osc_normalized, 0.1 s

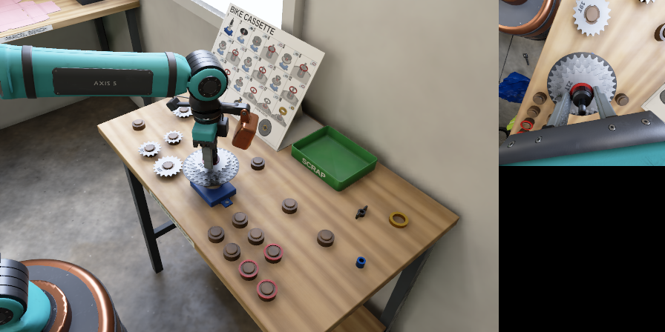R 581 -274 116, 0 0 -100, 82 57 0, 42. Base. Camera 97 -847 789, 54 49 -69, 68 -73 0

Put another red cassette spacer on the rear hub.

[0.002, -0.001, 0.003, 0.000, 0.000, 0.000, 0.00, 0.000, 0.000, 0.000]
